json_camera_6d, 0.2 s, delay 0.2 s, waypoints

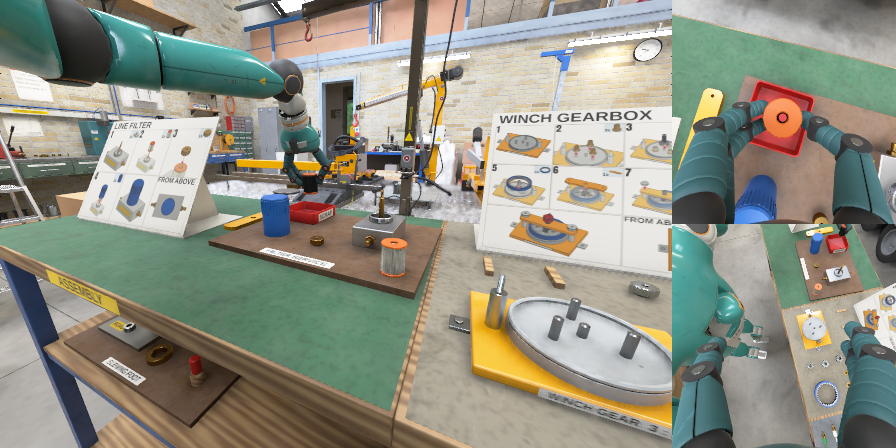R 262 -252 -70, -50 63 59, 59 -25 77, 126, tips 0 -75 146, 12 74 147, -12 74 147. L -66 -115 663, 14 66 74, 97 7 -24, 31, tips 0 24 145, 12 -24 146, -12 -24 147. Base. Head 46 17. Camera 205, 0 -95 -30
{"right": {"position": [0.262, -0.252, -0.070], "rotation": [-0.630, -0.734, 0.252, 0.593, -0.246, 0.766], "gripper": 0.126, "thumb": [0.000, -0.075, 0.146], "index": [0.012, 0.074, 0.147], "middle": [-0.012, 0.074, 0.147]}, "left": {"position": [-0.066, -0.115, 0.663], "rotation": [0.214, -0.750, 0.626, 0.967, 0.074, -0.243], "gripper": 0.031, "thumb": [0.000, 0.024, 0.145], "index": [0.012, -0.024, 0.146], "middle": [-0.012, -0.024, 0.147]}, "base": [0.000, 0.000, 0.000], "head": [0.801, 0.304]}

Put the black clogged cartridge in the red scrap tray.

{"right": {"position": [0.261, -0.252, -0.070], "rotation": [-0.630, -0.734, 0.255, 0.595, -0.245, 0.765], "gripper": 0.126, "thumb": [0.000, -0.075, 0.146], "index": [0.012, 0.074, 0.147], "middle": [-0.012, 0.074, 0.147]}, "left": {"position": [-0.082, -0.103, 0.684], "rotation": [0.179, -0.754, 0.632, 0.977, 0.062, -0.203], "gripper": 0.017, "thumb": [0.000, 0.016, 0.143], "index": [0.012, -0.019, 0.145], "middle": [-0.012, -0.018, 0.145]}, "base": [0.000, 0.000, 0.000], "head": [0.799, 0.303]}
